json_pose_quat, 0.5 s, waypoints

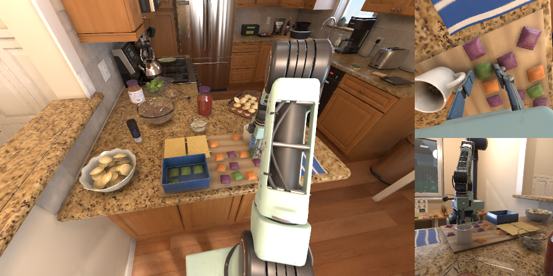R 506 -204 950, -1 0 -100, -99 11 1, 56. Base. Camera 2 122 1553, 72 -12 -68, -16 -99 0
{"arm": {"position": [0.506, -0.204, 0.950], "rotation": [0.003, 0.666, -0.746, -0.004], "gripper": 0.056}, "base": [0.000, 0.000, 0.000]}

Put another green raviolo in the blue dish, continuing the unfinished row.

{"arm": {"position": [0.506, -0.204, 0.947], "rotation": [0.003, 0.666, -0.746, -0.003], "gripper": 0.040}}
